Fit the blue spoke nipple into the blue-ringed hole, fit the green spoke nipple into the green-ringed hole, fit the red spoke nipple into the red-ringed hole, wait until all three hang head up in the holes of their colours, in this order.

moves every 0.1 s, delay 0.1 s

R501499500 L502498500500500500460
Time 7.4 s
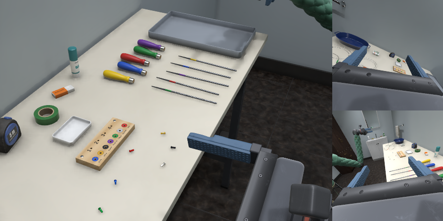C537 R564606521450507414414498550110e697668590 L505582325410507543540475588110e597696294

L500501504498500498460
L498505510495499494460
R502498501 L494511520491499490460
L491518529489498487460
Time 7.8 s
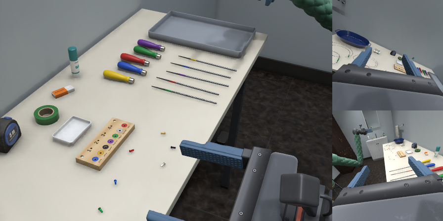C537 R564606521450507414414498550110e697668590 L504585329410517541537478590067e597692289

L489523536489498485460
L488526539489497485500
L487527540490497486500
L488528539491497486500
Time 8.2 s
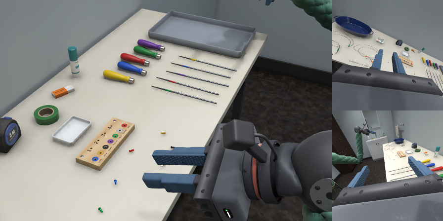C537 R564606521450507414414498550110e697668590 L498596344415540533530485594027e593681281

L488528538491497487500e479473494
L489527536492497488500
L489528537493497487500
L489527535493497488500
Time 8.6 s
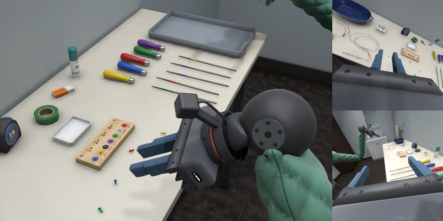C537 R564606521450507414414498550110e697668590 L493609359423559523523491597027e584670279

L489528535493497488500e474474506
L490529534494496488500e475469503
L492527529495496489500e479469500
L493525525495497490500e480476505
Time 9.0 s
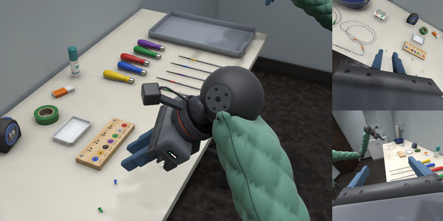C537 R564606521450507414414498550110e697668590 L488621373433573513516497599027e575658280

L495521517496498492500e485481504
R501499500 L498518512498499494500e491488503
L500511505499499497500
L501504502
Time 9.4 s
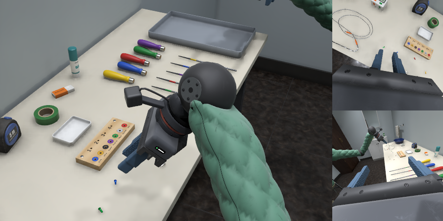C537 R564606521450507414414498550110e697667590 L487629378439579508514500599027e572652280

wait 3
L501498500
hold
L502497500
L502496500
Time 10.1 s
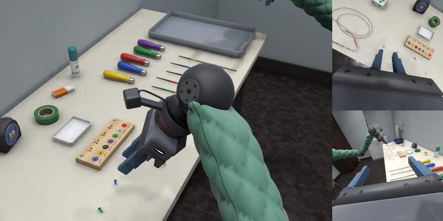C537 R564606521450507414414498550110e697668590 L487630378439579508514500599027e571652280

hold
hold
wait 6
L500504506
L498510512500501499500
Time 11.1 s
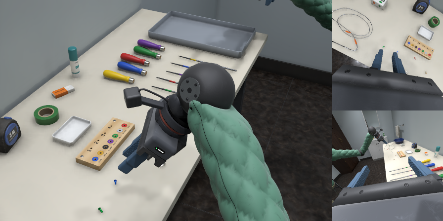C537 R564606521450507414414498550110e697668590 L486630379439579508514500599027e571652281

L496517518500501498500
L495521522500501498500
L494527524500501498500
L494529524500501498500
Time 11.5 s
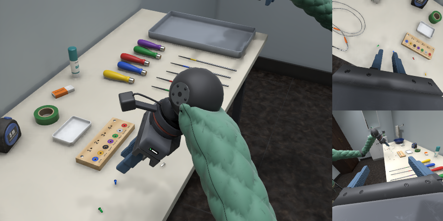C537 R564606521450507414414498550110e697668590 L484639387442581509515500599027e569658287

L494528520500501498500
L495525515
L497518508
L499513504500501500500
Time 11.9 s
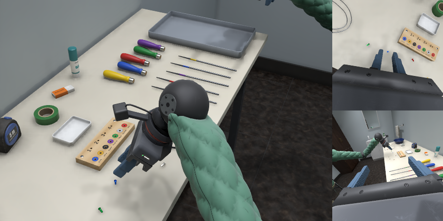C537 R564606521450507414414498550110e697668590 L482650394443582509516500599027e568663292

L500506501
hold
hold
hold
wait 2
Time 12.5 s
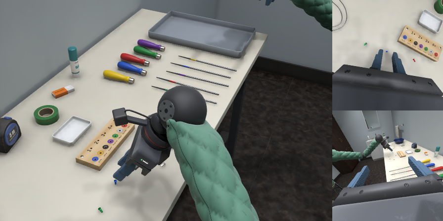C537 R564606521450507414414498550110e697668590 L481652394443582510517500599027e569663292

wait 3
L497502500
L494506501500500500497
L492509501
L493509501
L494507500500500500497
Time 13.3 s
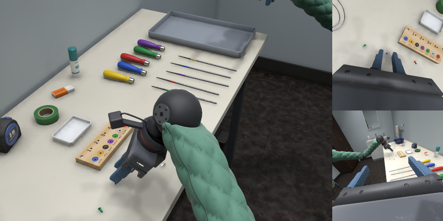C537 R564606521450507414414498550110e697668590 L479655395444582510517500599024e569664293

L496505501
L498503501500500500497
L500502500
L500501500
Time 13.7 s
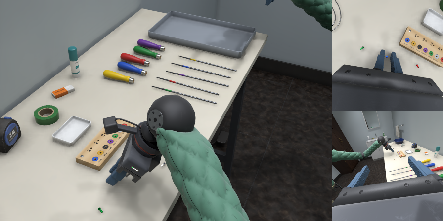C537 R564606521450507414414498550110e697668590 L477658395444582510517500599018e569665293

L501501500
hold
hold
L501498500500500501497
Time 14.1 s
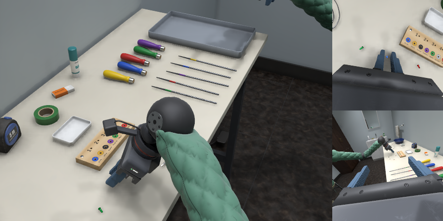C537 R564606521450507414414498550110e697668590 L477659395444582510517500599018e569665293

hold
L501498500500500500497
hold
L501498500500500500497
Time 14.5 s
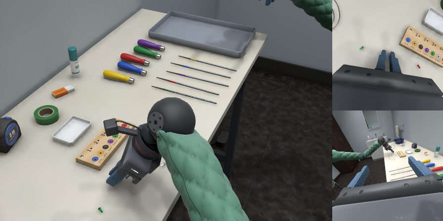C537 R564606521450507414414498550110e697668590 L477659395444582510517500599012e569665293

hold
L501498500500500500497
hold
hold
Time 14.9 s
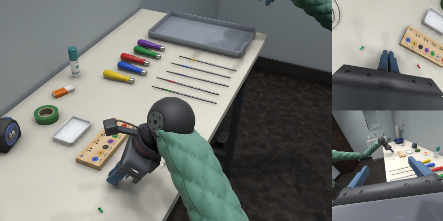C537 R564606521450507414414498550110e697668590 L477659395444582510517500599005e569665293

hold
L500491501
L498484503500500501490
L493477510501501505500
L487477517501502509500
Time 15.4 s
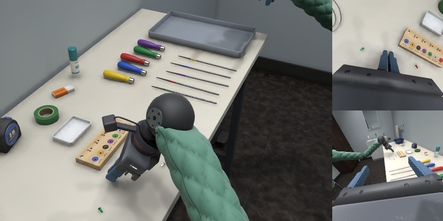C537 R564606521450507414414498550110e697668590 L476655396443582510517500599005e567664295

L482482524502503513500
L480490527503503515500
L482499525503503515500
L486506519503502512500
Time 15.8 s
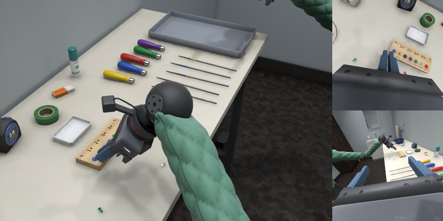C537 R564606521450507414414498550110e697668590 L468649406430570514521500598005e564666301

L492509510502501508500
L497508506501501505500
hold
hold
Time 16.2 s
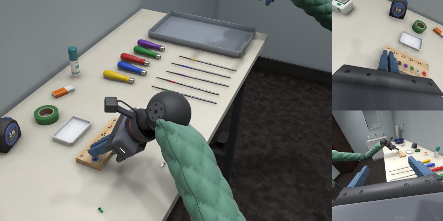C537 R564606521450507414414498550110e697667590 L465653410424562517522501597005e566669302

hold
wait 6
L500500499
L500502499
L500502499
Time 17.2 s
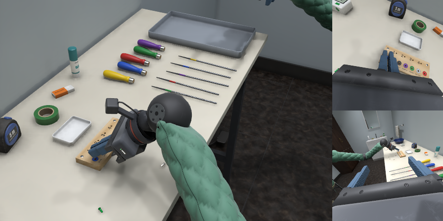C537 R564606521450507414414498550110e697668590 L465653410424562517522501597005e566670302

L501501500
L501500500
hold
L501500499
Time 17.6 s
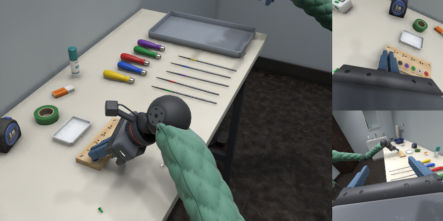C537 R564606521450507414414498550110e697667590 L465654410423562517522501597005e566670301

L502500499
hold
hold
hold
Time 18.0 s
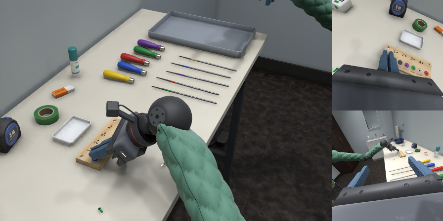C537 R564606521450507414414498550110e697668590 L465655410423562517522500597005e567670301

L500500499500500500500
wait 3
L500499499
L499499499
L498500500
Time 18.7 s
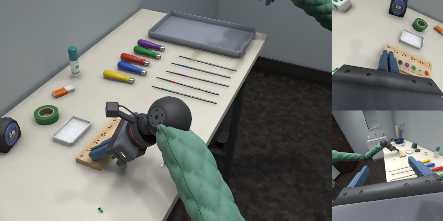C537 R564606521450507414414498550110e697668590 L465655410424562518523500597005e567670301

hold
L498500500
hold
L499500499
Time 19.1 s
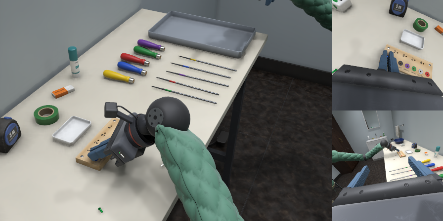C537 R564606521450507414414498550110e697668590 L464655410424562518523500597005e566670302

L500500499
L500500499
hold
hold
L501498500
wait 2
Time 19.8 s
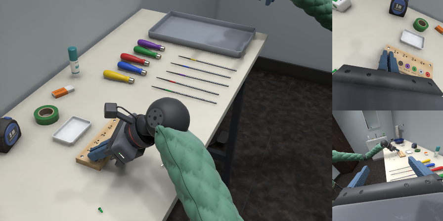C537 R564606521450507414414498550110e697668590 L464656410424562517522500597005e567670302

hold
L501498499500500500515
L501499499500500500509
L500499499
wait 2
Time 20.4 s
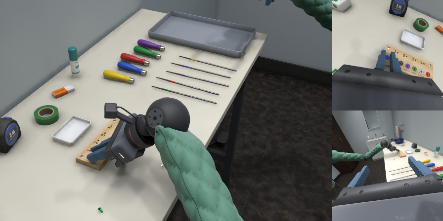C537 R564606521450507414414498550110e697667590 L464656410424562517522500597014e567670302

hold
hold
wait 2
L502492497500501499500
L502487493500502498512
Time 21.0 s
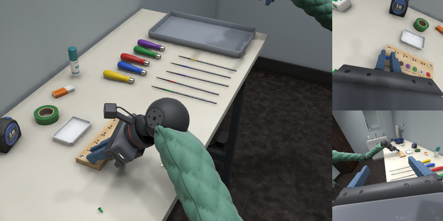C537 R564606521450507414414498550110e697668590 L464655410424563518523500597014e566670301

L503485488498505494500
L504487486497508490500
L504488483496509487500
L504491481495510486500
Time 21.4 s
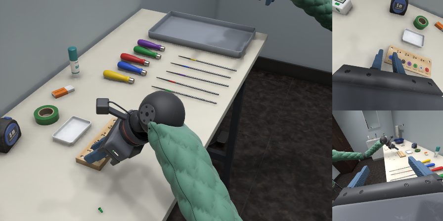C537 R564606521450507414414498550110e697668590 L465650404436574522533501594026e565663297

L505492480495511485500
L505494481495511486500
L505495482494510487500
L505497482493510487500
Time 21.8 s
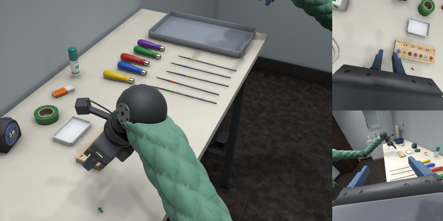C537 R564606521450507414414498550110e697668590 L467649397453585524546500589026e563656294

L506497483493511487500
L506497482492511487500
L506498481491511487500
L505500482491510487500
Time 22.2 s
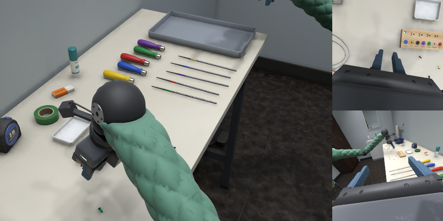C537 R564606521450507414414498550110e697668590 L469648388475595519561500580026e560650293

L505501483491510488500e489484506
L505502484490511489500e489478503
L506504484489511489500e490475501
L506506486490510490500e490477502
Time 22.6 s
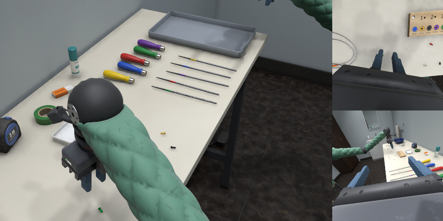C537 R564606521450507414414498550110e697667590 L470650382491599509571500571026e557641293

L504508489492508492500e492483503
L503509494494505495500e494491505
L502506497e496497505
L502501499499501499500
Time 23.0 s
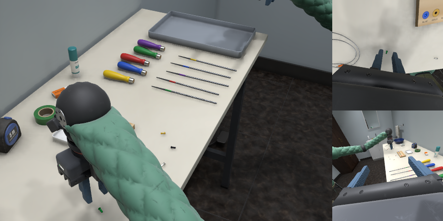C537 R564606521450507414414498550110e697667590 L471654379500600500576500565026e555635292

hold
hold
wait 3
L501499501
hold
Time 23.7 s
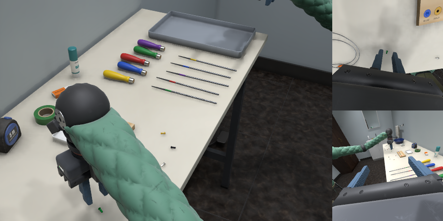C537 R564606521450507414414498550110e697667590 L471654379500600500577500564026e555635292

hold
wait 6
L501503500e498500503
L501508501500500500489e498498502
L500510500e498496501
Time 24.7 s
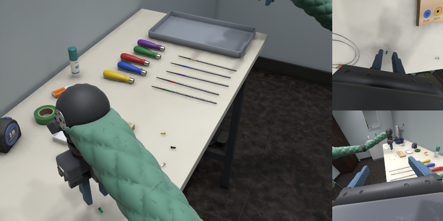C537 R564606521450507414414498550110e697668590 L471656379500600500577500564026e556635292

L500510500e499496500
L501508500e499496500
L502505501e498497502
L501503501
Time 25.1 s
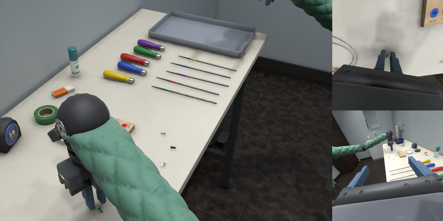C537 R564606521450507414414498550110e697667590 L471660379500600500577500564015e556632290

L501502500
hold
hold
hold
